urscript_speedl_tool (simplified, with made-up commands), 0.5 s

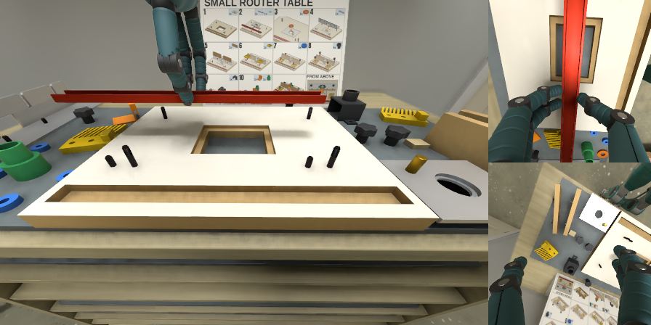R 340 -97 262, -1 100 0, -86 0 -50, 126, tips 0 -75 146, 12 74 147, -12 74 147. L -81 63 258, 0 100 3, 0 3 -100, 20, tips 0 19 145, 12 -17 146, -12 -17 146. Base. Head 0 38. Camera 179, 0 62 79, 100 0 0

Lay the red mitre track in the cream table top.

right: speedl(in_tool([0.000, 0.000, 0.000, 0.00, 0.00, 0.00]), a=5)
right: rq_move(0)
right: set_thumb([0.000, 0.000, 0.000])
right: set_index([0.000, 0.000, 0.000])
right: set_middle([0.000, 0.000, 0.000])
left: speedl(in_tool([0.098, 0.200, 0.018, 0.00, 0.00, 0.00]), a=5)
left: rq_move(246)
left: set_thumb([0.000, 0.000, 0.000])
left: set_index([0.000, 0.000, 0.000])
left: set_middle([0.000, 0.000, 0.000])
set_base([0.000, 0.000, 0.000])
set_head([0.00, 0.00])
